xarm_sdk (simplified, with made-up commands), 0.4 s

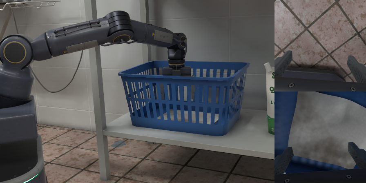R 148 -793 321, -5 2 -100, -42 -91 0, 110. L 442 -48 307, 0 0 -100, 0 -100 0, 110. Camera -1184 -254 689, 94 -26 -23, -28 -96 -6
right.set_servo_cartesian([147.7, -792.8, 321.3, 179.9, 3.3, -24.6])
right.set_gripper_position(850)
left.set_servo_cartesian([442.1, -47.7, 306.9, -179.9, 0.1, 0.0])
left.set_gripper_position(850)

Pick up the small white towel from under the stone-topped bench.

right.set_servo_cartesian([148.0, -792.8, 310.0, 179.9, 3.2, -24.6])
left.set_servo_cartesian([442.1, -47.7, 306.8, -179.9, 0.1, 0.0])
